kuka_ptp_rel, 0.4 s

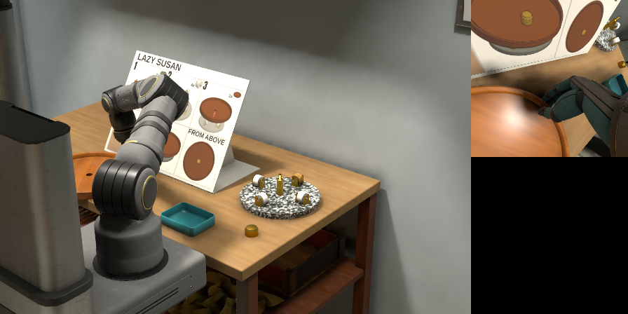R joints -21 65 53 70 121 -77 -38, 403 382 20, -17 38 -91, 39 -82 -42, 8, tips 14 29 105, 20 49 106, 5 50 105. Torso joints 480. Base. Camera -805 -1039 917, 68 60 -42, 65 -76 -1

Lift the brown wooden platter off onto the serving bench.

PTP_REL {A1 -0.11, A2 0.13, A3 -0.05, A4 -0.23, A5 -0.03, A6 -0.03, A7 -0.07}
GRIP(22.9)
SET_thumb({thumb_x -0.1, thumb_y -9.8, thumb_z 0.3})
SET_index({index_x 0.2, index_y 9.2, index_z 0.2})
SET_middle({middle_x 0.0, middle_y 6.7, middle_z 0.1})
